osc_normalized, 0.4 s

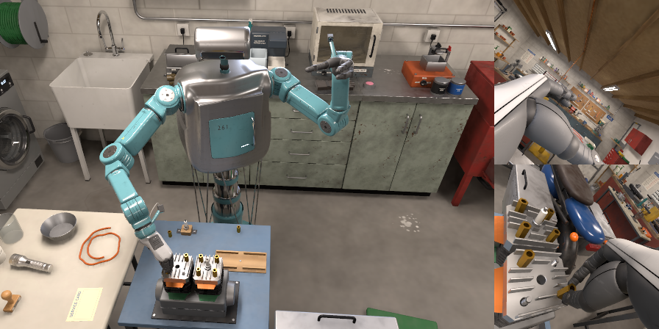R 584 -393 988, 0 0 -100, 94 35 0, 2, tips 14 35 125, 17 58 126, 7 45 69. L 512 151 1552, 27 -96 5, -92 -28 -27, 96, tips 15 12 123, 21 -106 124, 4 -106 125. Base. Camera 1383 -418 2015, -73 28 -62, 36 93 0

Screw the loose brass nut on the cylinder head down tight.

[0.000, 0.000, 0.000, 0.000, 0.000, 0.000, 0.82, -0.026, -0.108, 0.023, -0.004, 0.104, 0.022, 0.000, 0.000, 0.000, 0.000, 0.000, 0.000, 0.000, 0.000, 0.000, -1.00, 0.000, 0.000, 0.000, 0.000, 0.000, 0.000, 0.000, 0.000, 0.000, 0.000, 0.000, 0.000]
